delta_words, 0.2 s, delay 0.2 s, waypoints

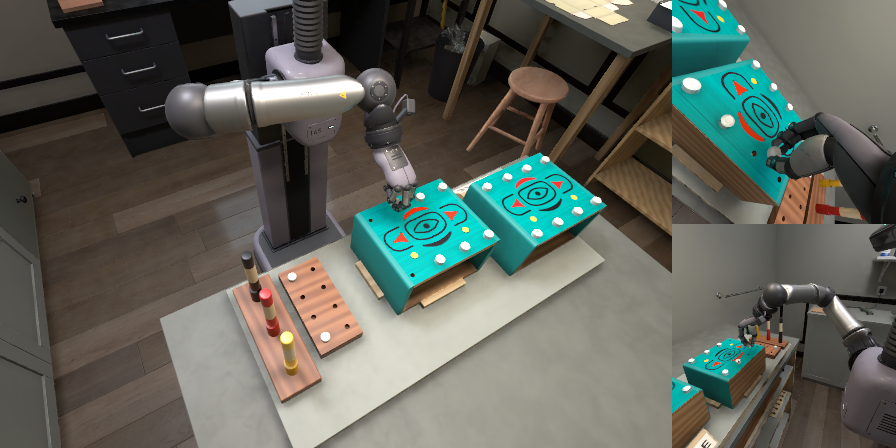R 135 524 453, -1 100 0, 49 1 -87, 11, tips 12 27 105, 20 51 106, 5 51 105, -8 36 48. Base. Camera 708, 4 80 60, 100 -4 0

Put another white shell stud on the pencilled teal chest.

R right 9 down 13 away 8 ccw 1 close 11t501509498i499495499m499496499r500499501 B500500500
